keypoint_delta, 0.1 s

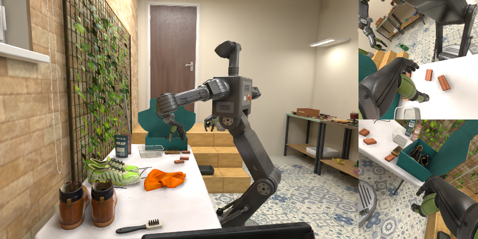R 254 331 1812, 0 100 -10, -100 0 -6, 14, tips 15 26 124, 15 68 125, 6 43 74, -10 40 66, -22 39 60. L -7 322 1405, -1 100 1, -87 -1 -50, 81, tips 15 1 125, 21 -95 126, 4 -95 125, -13 -96 121, -27 -93 108. Base. Camera 467, 0 13 99, 100 -2 0

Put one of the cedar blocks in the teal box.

R500500500496500499505500500t500500500i500500500m500500500r500500500l501500499 L512524468494501509513500491t500500500i500500500m500500500r500500500l499496499 B500500500
